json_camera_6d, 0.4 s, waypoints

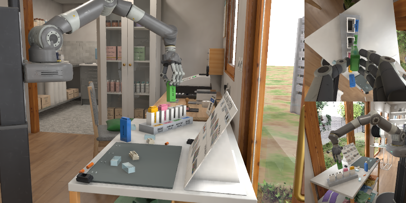R 107 -107 1698, 3 100 -4, 73 -5 -68, 21, tips 0 -24 175, 30 19 178, 0 20 178, -30 19 178. Base. Camera 438, 1 -99 -17
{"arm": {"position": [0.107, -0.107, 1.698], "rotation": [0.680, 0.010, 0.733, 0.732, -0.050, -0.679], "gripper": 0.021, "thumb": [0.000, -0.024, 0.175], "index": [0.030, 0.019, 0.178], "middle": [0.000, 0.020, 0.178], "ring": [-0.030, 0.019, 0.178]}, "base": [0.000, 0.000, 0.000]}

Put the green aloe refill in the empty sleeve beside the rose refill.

{"arm": {"position": [0.113, -0.092, 1.724], "rotation": [0.679, 0.002, 0.734, 0.733, -0.049, -0.678], "gripper": 0.006, "thumb": [0.000, -0.002, 0.167], "index": [0.030, 0.008, 0.174], "middle": [0.000, 0.007, 0.173], "ring": [-0.030, 0.006, 0.173]}, "base": [0.000, 0.000, 0.000]}
